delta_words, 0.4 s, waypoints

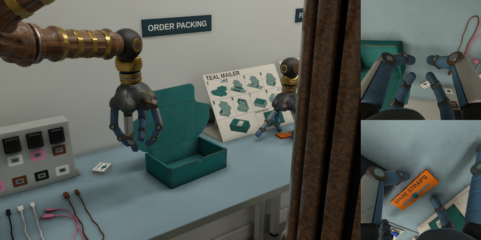R 439 570 1396, 0 100 0, -36 0 93, 73, tips 0 -46 178, 143 0 161, 0 47 178, -144 0 160. L -139 393 933, 2 100 6, -16 6 -99, 43, tips 0 31 179, 31 0 179, 0 -31 179, -31 0 179. Base. Camera 590, -1 34 94, 100 4 0

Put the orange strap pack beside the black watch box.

R left 1 down 11 close 34t500518486i503500497m500483484r498500498 L right 0 close 1t500500500i500500500m500500500r500500500 B500500500
